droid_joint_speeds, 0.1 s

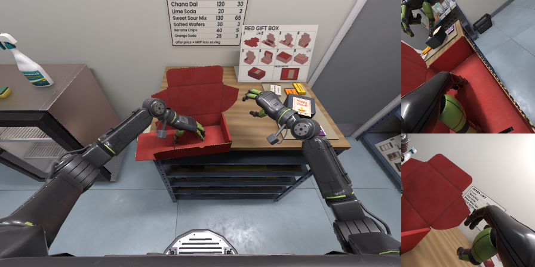R joints 16 32 -10 102 68 -31 -36, 581 -200 1002, 65 33 -69, 54 43 72, 47, tips 15 16 124, 23 77 125, 6 78 125, -10 40 66, -21 39 59. L joints 48 22 -52 76 76 -68 -48, 514 45 865, 2 -2 -100, -14 99 -2, 96, tips 16 10 123, 21 -105 124, 4 -106 125, -13 -107 121, -28 -104 102. Torso joints 475. Base. Head 0 52. Camera 95 -2 1437, 62 0 -78, -1 -100 0

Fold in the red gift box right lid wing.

[-0.07, -0.38, 0.18, -0.03, -0.51, 0.18, 0.43, 0.52, 0.000, 0.000, 0.000, 0.000, 0.000, 0.000, 0.000, 0.000, 0.000, 0.000, 0.000, 0.000, 0.000, 0.000, 0.000, 0.00, 0.00, 0.00, 0.00, 0.00, 0.00, 0.00, 0.00, 0.000, 0.000, 0.000, 0.000, 0.000, 0.000, 0.000, 0.000, 0.000, 0.000, 0.000, 0.000, 0.000, 0.000, 0.000, 0.000, 0.000, 0.000, 0.00, 0.00, 0.00]
